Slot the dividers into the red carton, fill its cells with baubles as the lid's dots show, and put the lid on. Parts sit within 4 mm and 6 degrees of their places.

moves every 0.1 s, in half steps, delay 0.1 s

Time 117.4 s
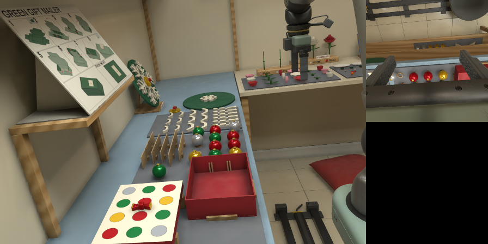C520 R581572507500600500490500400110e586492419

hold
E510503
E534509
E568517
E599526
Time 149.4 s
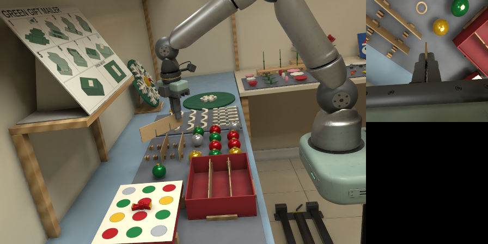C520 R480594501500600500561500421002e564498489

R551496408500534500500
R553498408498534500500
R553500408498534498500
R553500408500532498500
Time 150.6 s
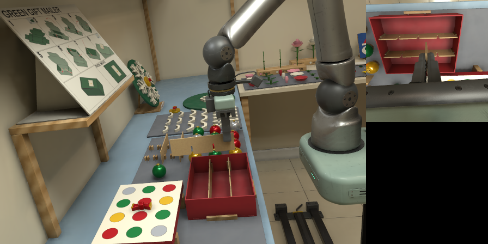C520 R514593442500600500489500401002e585492477

R529562451498528500500
R517574470500520500500
R504570489500512500500
R500550498500506500500
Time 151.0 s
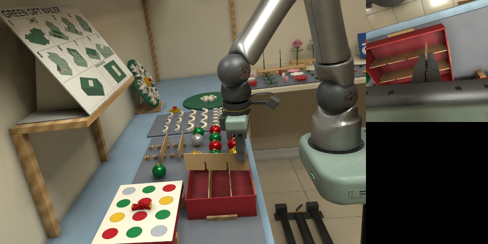C520 R519607433500600500471500404002e578494473

R500530500
R500514502
hold
hold
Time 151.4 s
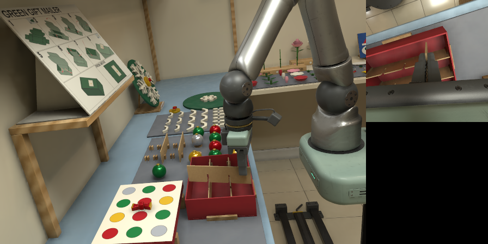C520 R518613433500600500470500405002e575495472

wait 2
R500504498
R499508496
R500510498
R500512502500496500500
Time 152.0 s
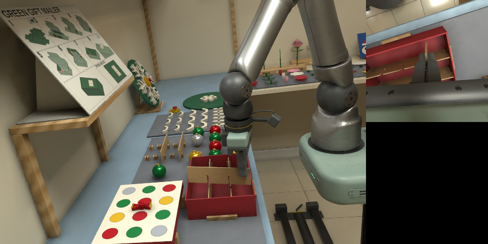C520 R518614433500600500470500405002e574495471

R502512510500484500500
R503508516500474500500
R503508516500474500500
R502512512500480500500
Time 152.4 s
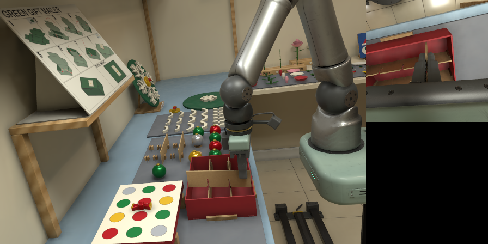C520 R519616435500600500483500401002e573495472

R501520506500488500500
R500524502
R500528500
R500532500
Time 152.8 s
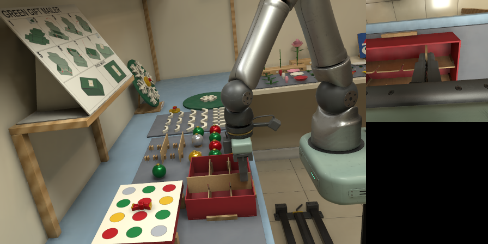C520 R519620436500600500490500400002e570496471

R500534500
R500532500
R500526500
R500520500
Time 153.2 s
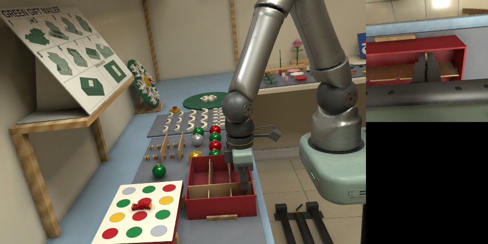C520 R519628436500600500490500400002e565499469

hold
R500504500
hold
hold
R500500500
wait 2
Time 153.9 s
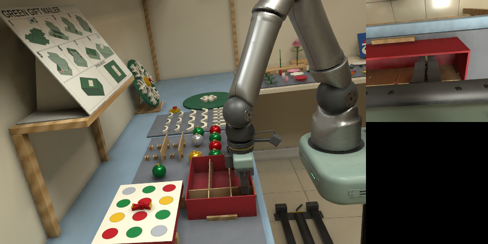C520 R519629436500600500490500400002e564499468

hold
R500500500500500500518
hold
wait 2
R500496500
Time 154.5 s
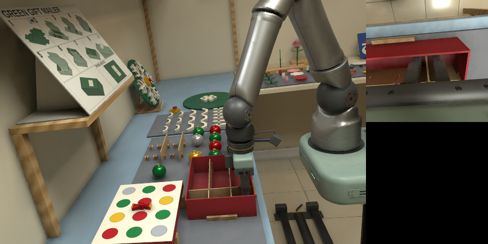C520 R519629436500600500490500400020e564499468

R500482500
R496462503
R494438509
R488432521500494500500
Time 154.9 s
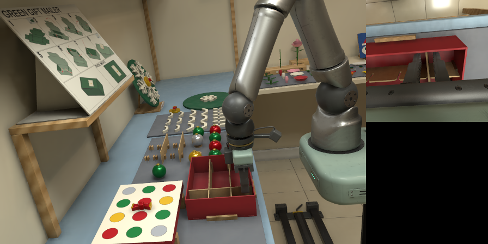C520 R519623437500600500490500400020e570496471

R478458543500482500500
R464486564500470500500
R456498578500464500500
R453500585500464500500
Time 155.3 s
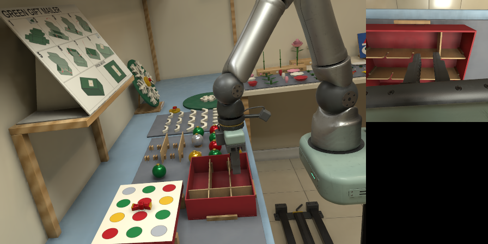C520 R513615448500600500506500400020e572495477

R452500589500464500500
R452502589502462500500
R452502589502462500500
R450500589500464500500
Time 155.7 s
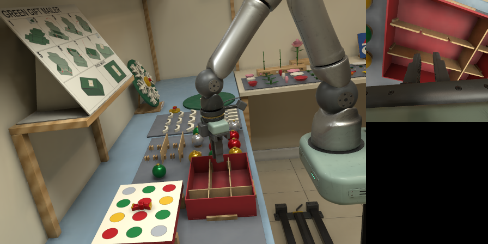C520 R502616467500600500534500406020e567496483

R450500589500464502500
R452500589500462502500
R452500589500462500500
R452500589500464500500
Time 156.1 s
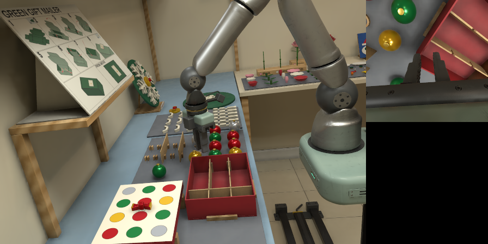C520 R492616487500600500559500419020e560499491

R452500589502464500500
R452500589502462502500
R452502587500462502500
R452502587500464500500
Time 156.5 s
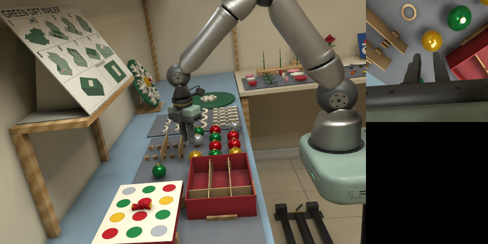C520 R481616506500600500579500439020e553505501

R452500589500464500500
R452500589500462500500
R452500589500462500500
R452502587500464502500
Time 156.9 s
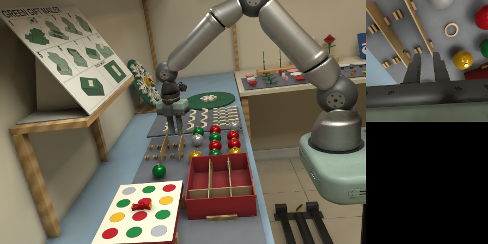C520 R470616526501600499593499463020e546513512

R455500582500466502500
R461500571500472502500
R471502550502480500500
R483500530502488500500
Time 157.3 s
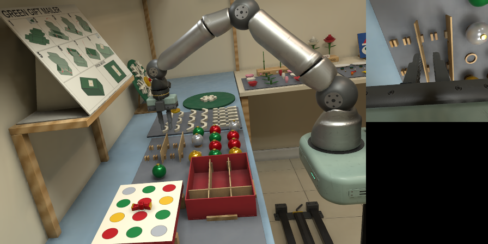C520 R461616543500600499599500486020e541521521

R492500512500494502500
R498500502
hold
hold
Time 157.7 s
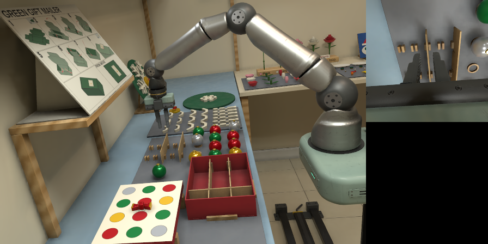C520 R460616545500600500600500490020e540522522

R500512500
R500528500
R502544500
R502552500
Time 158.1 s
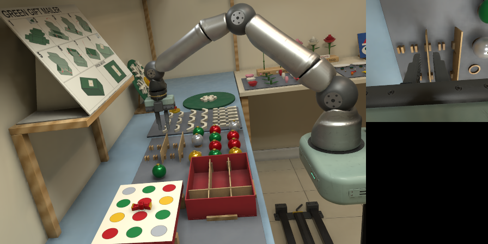C520 R460620545500600500600500490020e539524522

R500550500
R500540500
R500524500
R500510500
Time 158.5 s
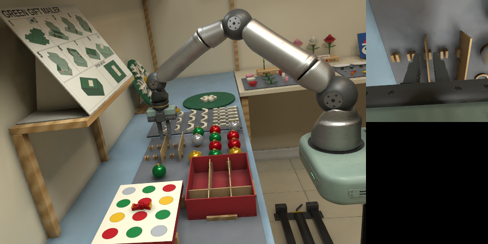C520 R460630545500600500600500490020e536527524

hold
hold
R500500500500500500480
hold
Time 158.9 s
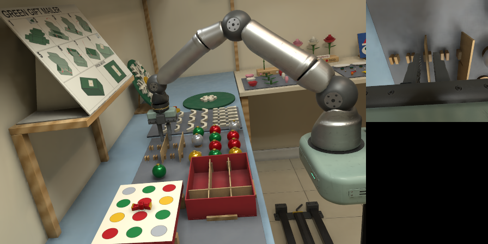C520 R460630545500600500600500490020e536528524

hold
hold
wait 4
R500500502
hold
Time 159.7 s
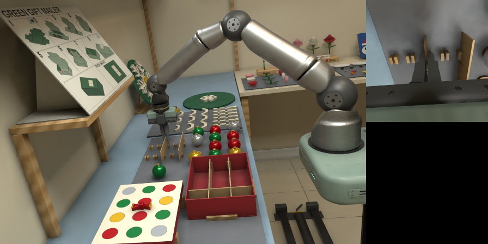C520 R460630545500600500600500490002e536528524

hold
hold
R500490500
R500478500
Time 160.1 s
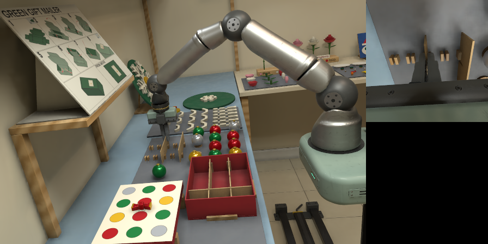C520 R460630545500600500600500490002e537527524

R500464500
R500450500500502498500
R500428500500510498500
R502410498500520500500
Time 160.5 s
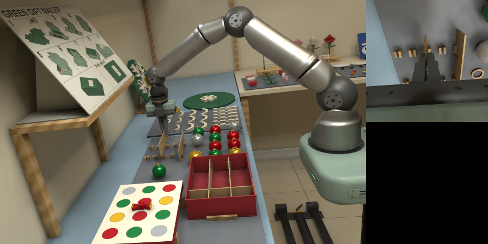C520 R460618545500600500599500487002e539523522

R511408482500528500500
R520420466500532500500
R527444452500536500500
R534466444500536498500
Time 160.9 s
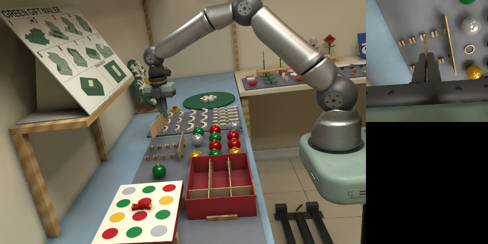C520 R464601539500600500593500464002e546513515

R540478433500536498500
R546480422500538500500
R549480415500538500500
R551480415500536498500
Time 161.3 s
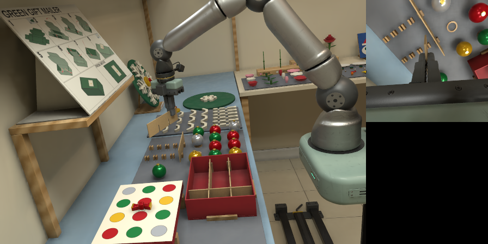C520 R474597522500600500579500439002e556504504

R551484415500536498500
R552486412498536500500
R551488415498536500500
R547490419500536500500
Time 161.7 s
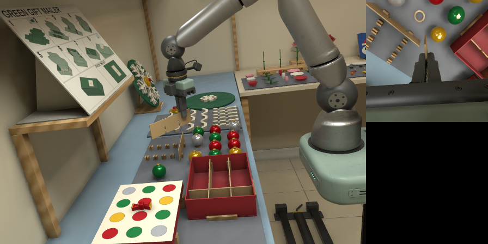C520 R485593503499600500559500419002e567497494

R546496422500536498500
R547498419500536498500
R549498415500536500500
R550498413500536500500
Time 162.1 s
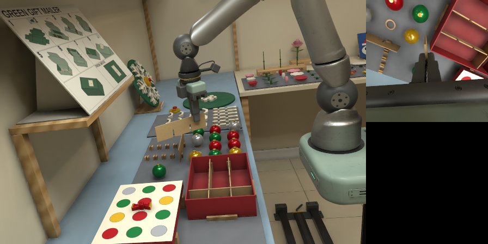C520 R495593485500600500535501406002e576493487

R552500414498538498500
R551500415498538498500
R550500413500538500500
R549500415500536500500
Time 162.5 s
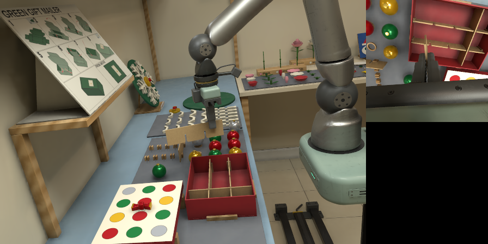C520 R507593466500600500507500400002e585491483

R543504428500536500500
R534512444500536500500
R529536451498534500500
R526560454498528498500
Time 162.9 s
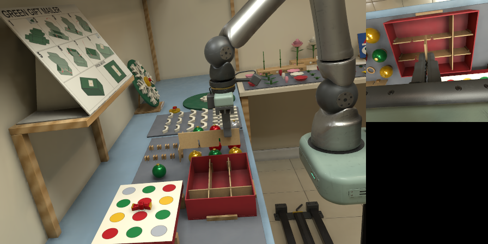C520 R515596452500600500480500402002e587491481

R517572470500520498500
R506570489500514500500
R502552500
R498530500
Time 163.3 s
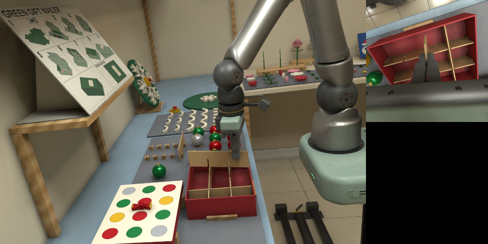C520 R517611448500600500470500405002e578493479

R500514500
hold
hold
hold
R496504501
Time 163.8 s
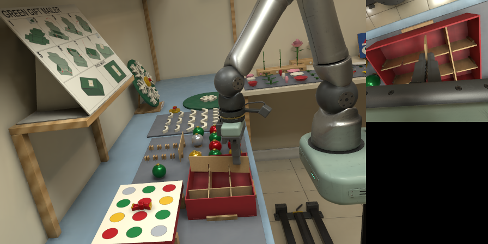C520 R517613448500600500470500405002e577493479

R496508501500500502500
R498510502
R500510502500496500500
R502510508500484500500
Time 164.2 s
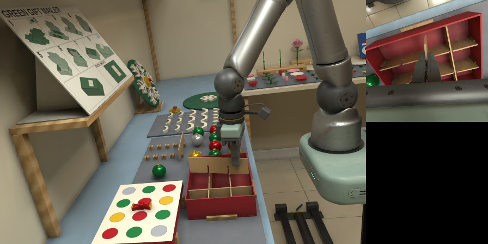C520 R517614449499600500470500405002e575494479

R502510512500474500500
R502510512500474500500
R502512510502480500500
R501518506502488500500
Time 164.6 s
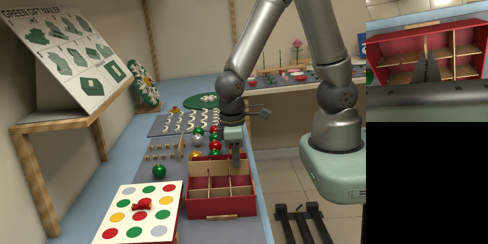C520 R517617451500600500487500401002e574494480

R500524502500496500500
R500530500
R500532500
R500534500
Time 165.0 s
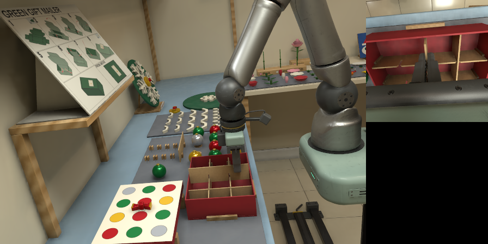C520 R517622451500600500490500400002e569496479

R500532500
R500526500
R500520500
hold
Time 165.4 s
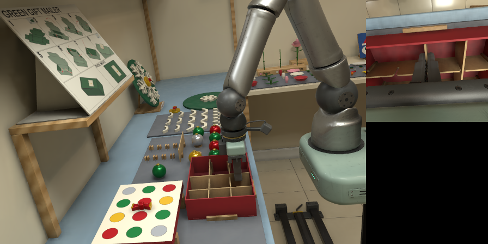C520 R517629451500600501490501400002e564498478

R500502500
hold
hold
R500500500
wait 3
R500500500500500500518
hold
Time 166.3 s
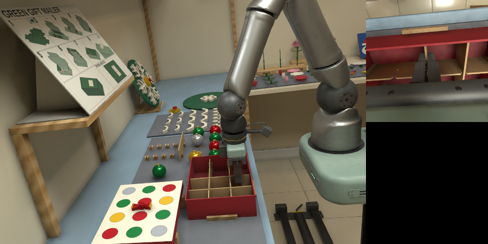C520 R517629451500600501490500401003e564498478

hold
hold
R500494500
R500482500
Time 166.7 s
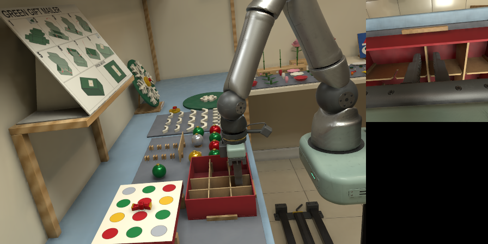C520 R517629451500600501490501401020e564498478

R496462503
R494438509
R490432522500494500500
R485458538500482500500
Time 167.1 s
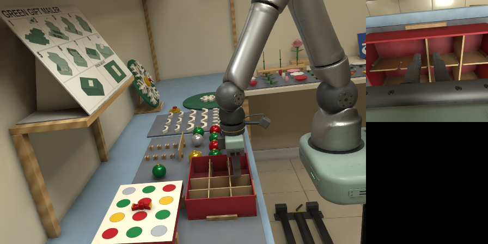C520 R516619453500600500491500400020e574494480

R477486551500470500500
R472498565500464500500
R468500574500464500500
R466502576500464500500
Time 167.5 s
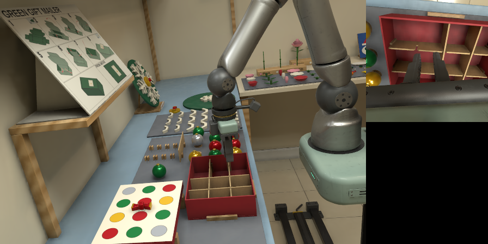C520 R511615465499600500513500401020e573494485

R466502574500462500500
R468500574502462500500
R466500576502464500500
R468500576500464500500
